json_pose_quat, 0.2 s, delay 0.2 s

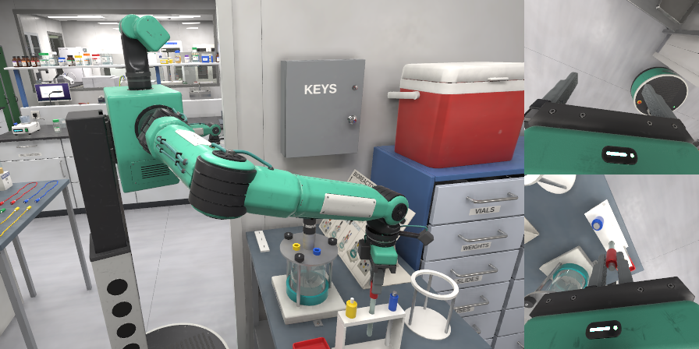R 443 -681 216, -1 -1 -100, -54 -84 2, 18. L 482 626 131, 0 0 -100, 0 -100 0, 110. Base. Camera -71 -1137 736, 41 84 -35, 90 -44 -2
{"right": {"position": [0.443, -0.681, 0.216], "rotation": [0.008, 0.960, -0.281, -0.002], "gripper": 0.018}, "left": {"position": [0.482, 0.626, 0.131], "rotation": [0.000, 1.000, 0.000, -0.001], "gripper": 0.110}, "base": [0.000, 0.000, 0.000]}

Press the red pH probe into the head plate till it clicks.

{"right": {"position": [0.443, -0.671, 0.307], "rotation": [0.003, 0.970, -0.243, -0.002], "gripper": 0.000}}
